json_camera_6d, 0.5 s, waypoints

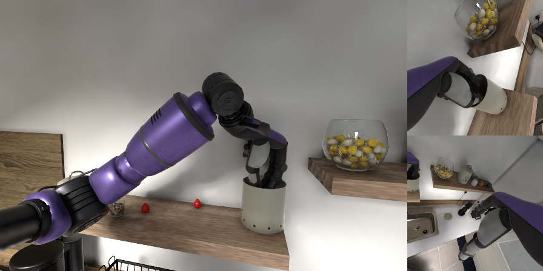R 271 -57 64, -1 99 10, 86 -4 51, 168, tips 26 -19 216, 37 182 218, 7 183 219, -22 184 213, -49 181 180. L 188 155 668, 2 94 34, -81 22 -55, 23, tips 27 -56 218, 41 -106 219, 11 -105 220, -17 -72 107, -38 -70 97. Camera 1716, 1 -99 -10
{"right": {"position": [0.271, -0.057, 0.064], "rotation": [-0.513, -0.096, 0.853, 0.858, -0.040, 0.511], "gripper": 0.168, "thumb": [0.026, -0.019, 0.216], "index": [0.037, 0.182, 0.218], "middle": [0.007, 0.183, 0.219], "ring": [-0.022, 0.184, 0.213], "little": [-0.049, 0.181, 0.180]}, "left": {"position": [0.188, 0.155, 0.668], "rotation": [0.586, 0.262, -0.767, -0.810, 0.216, -0.545], "gripper": 0.023, "thumb": [0.027, -0.056, 0.218], "index": [0.041, -0.106, 0.219], "middle": [0.011, -0.105, 0.220], "ring": [-0.017, -0.072, 0.107], "little": [-0.038, -0.070, 0.097]}}

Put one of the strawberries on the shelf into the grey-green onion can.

{"right": {"position": [0.271, -0.057, 0.064], "rotation": [-0.513, -0.097, 0.853, 0.858, -0.041, 0.511], "gripper": 0.168, "thumb": [0.026, -0.018, 0.216], "index": [0.037, 0.182, 0.218], "middle": [0.007, 0.183, 0.219], "ring": [-0.022, 0.184, 0.213], "little": [-0.049, 0.181, 0.180]}, "left": {"position": [0.185, 0.137, 0.662], "rotation": [0.592, 0.262, -0.762, -0.806, 0.215, -0.552], "gripper": 0.028, "thumb": [0.026, -0.052, 0.217], "index": [0.041, -0.111, 0.219], "middle": [0.011, -0.111, 0.219], "ring": [-0.017, -0.071, 0.114], "little": [-0.038, -0.069, 0.102]}}
